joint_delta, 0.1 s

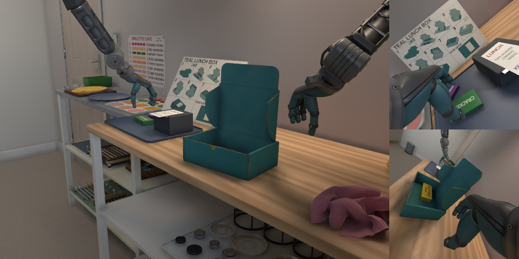R joints -36 55 -102 96 -96 -88 120, -187 -241 1013, 19 -1 -98, 91 39 17, 60, tips 15 9 125, 21 84 125, 4 84 125, -12 84 122. L joints 62 64 -125 94 32 4 26, 363 307 948, 0 -1 -100, -58 81 -1, 67, tips 15 -6 125, 21 -88 125, 4 -87 125, -12 -88 122. Torso joints 745. Base. Camera -1119 -41 1250, 96 9 -27, 9 -100 0

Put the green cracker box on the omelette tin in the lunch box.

R500500500500500500500501t500500500i500500500m500500500r500500500 L499500501499500498501501t500500500i500500500m500501500r500500500 B500500500
